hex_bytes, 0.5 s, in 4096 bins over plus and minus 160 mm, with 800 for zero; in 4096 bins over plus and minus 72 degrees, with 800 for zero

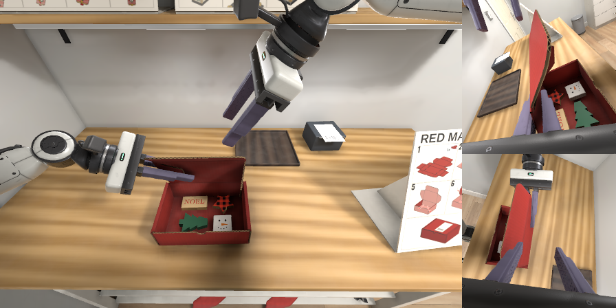R -2 214 324, -47 86 18, -1 -21 98, 66. L -108 351 313, 86 47 18, 1 33 -94, 10. Base. Head 0 42. Camera 493, 0 67 74, 100 0 0

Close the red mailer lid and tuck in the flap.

9926C58BB78D7A27C17B87FE84F8038497FE885FFF800800800800800
